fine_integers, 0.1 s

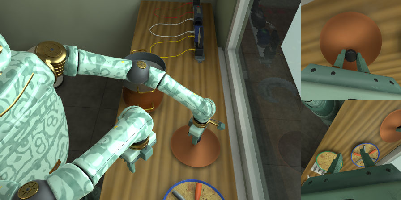R 441 86 299, 1 0 -100, 34 94 0, 55. L 572 400 62, 0 0 -100, -20 -98 0, 33. Base. Camera 633 -279 1068, -25 61 -75, 92 38 0
44091,8572,29943,5422,30846,-2,5545,57162,40049,6186,31226,-3209,77,3335,0,0,0

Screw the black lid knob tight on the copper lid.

44140,8625,29930,5422,30848,-12,5545,57115,40110,6121,31236,-3061,74,4835,9,0,1
